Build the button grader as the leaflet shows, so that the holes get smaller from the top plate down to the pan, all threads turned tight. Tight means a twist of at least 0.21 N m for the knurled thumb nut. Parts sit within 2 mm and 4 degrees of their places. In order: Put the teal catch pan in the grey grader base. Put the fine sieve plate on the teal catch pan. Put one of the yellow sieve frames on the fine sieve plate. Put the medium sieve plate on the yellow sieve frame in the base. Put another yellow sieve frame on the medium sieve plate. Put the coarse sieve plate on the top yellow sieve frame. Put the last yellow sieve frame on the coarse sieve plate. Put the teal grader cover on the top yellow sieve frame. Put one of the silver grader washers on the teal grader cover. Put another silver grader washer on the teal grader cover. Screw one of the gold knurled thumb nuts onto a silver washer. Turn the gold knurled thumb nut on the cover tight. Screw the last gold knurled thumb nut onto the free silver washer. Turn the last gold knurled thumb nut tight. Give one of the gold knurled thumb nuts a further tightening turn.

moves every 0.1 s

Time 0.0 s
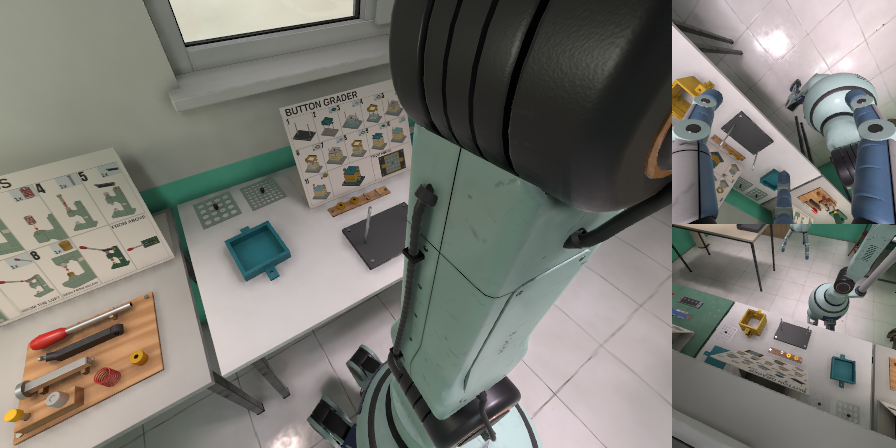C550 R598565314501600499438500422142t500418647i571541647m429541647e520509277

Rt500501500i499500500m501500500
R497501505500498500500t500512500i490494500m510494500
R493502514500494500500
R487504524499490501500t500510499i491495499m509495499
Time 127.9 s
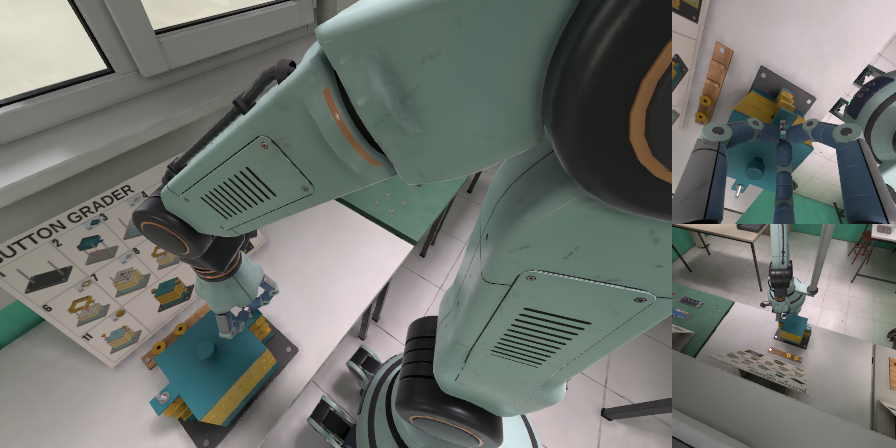C550 R460616295499600501578501438009t500487633i510506633m488507634e531508274

hold
hold
R500502500
R500504499
R499505499
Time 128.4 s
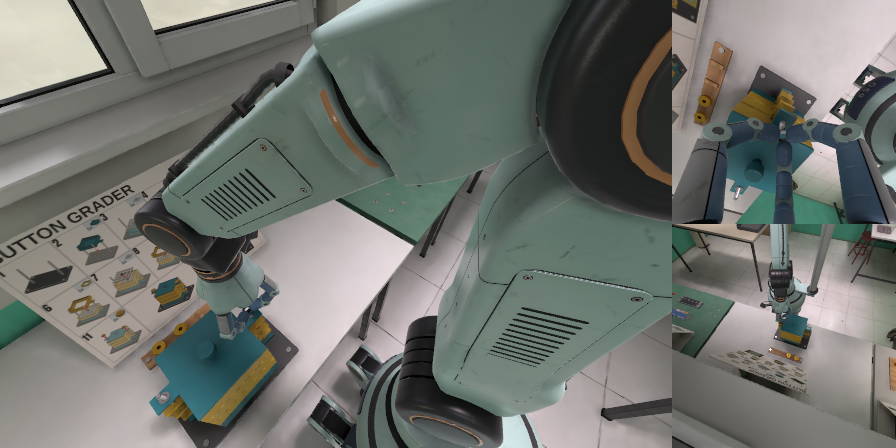C550 R459617295499600501578501438009t500487633i510506633m488507634e530508274

R499504500
R500503500
R501503500
R500504500
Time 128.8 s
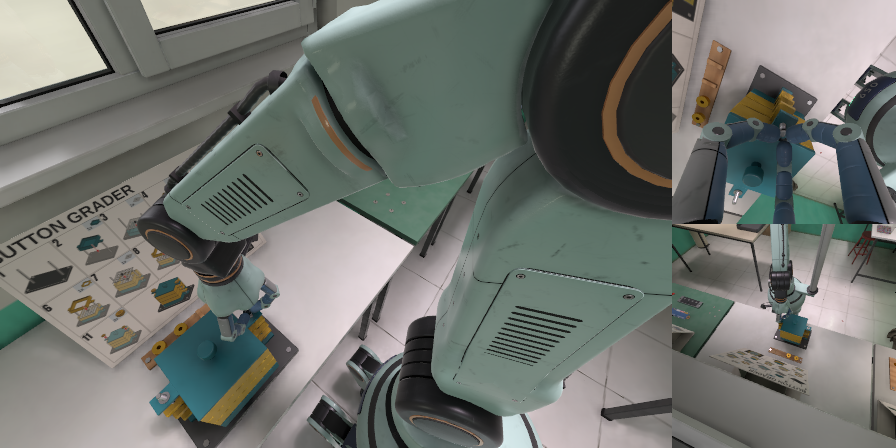C550 R459619295499600501578501438009t500487633i510506633m488507634e529508275

R500504500
hold
hold
hold
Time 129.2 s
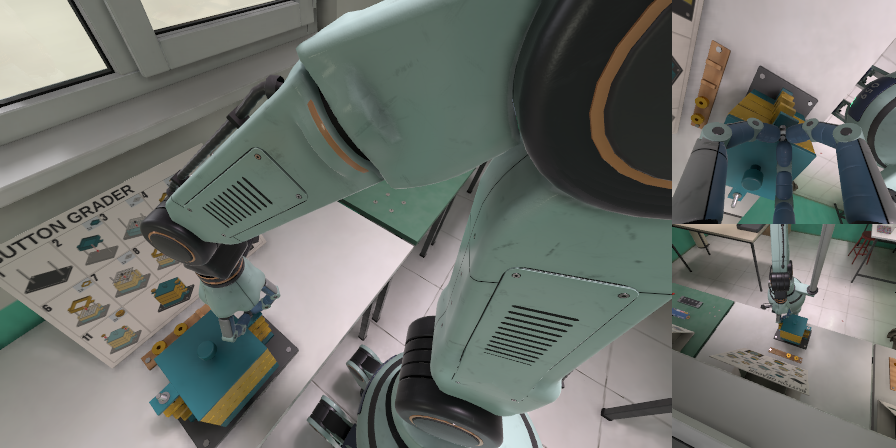C550 R459620295499600501578501438009t500487632i510506633m488507633e528508275

R500504500
R499507499
R499508499
R500507500t500502498i496499497m504499497
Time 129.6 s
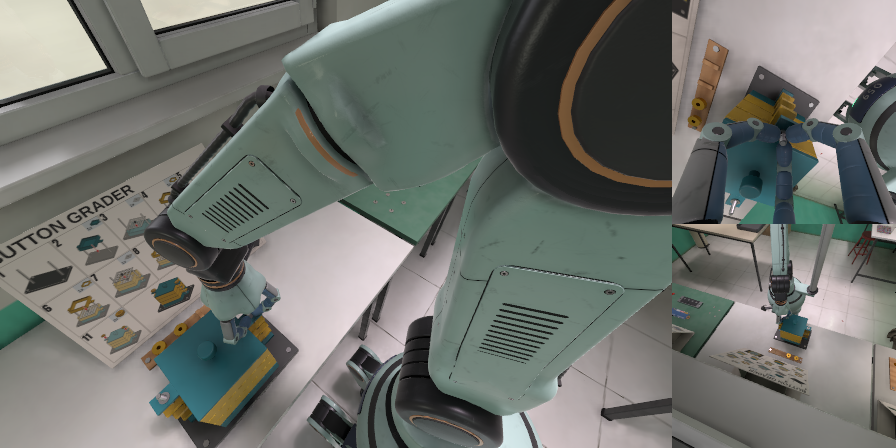C550 R459623295499600501578501438009t500487632i510506633m488507633e526508276

Rt500501499i498500499m501499499
Rt500499500i501501500m499500500
Rt500496500i503502500m497502500
Rt500494500i505503500m495503500
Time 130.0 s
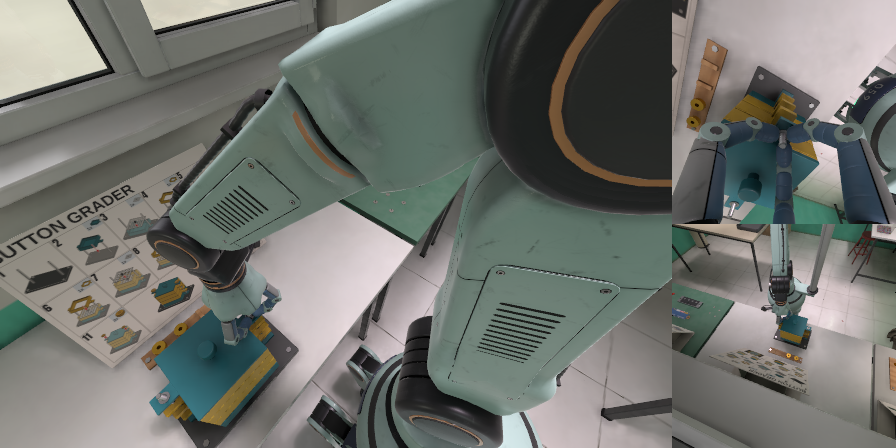C550 R459623295499600501578501438013t500484632i511507633m487508633e526508276

Rt500493500i508504500m494504500
Rm496502500
hold
hold
hold
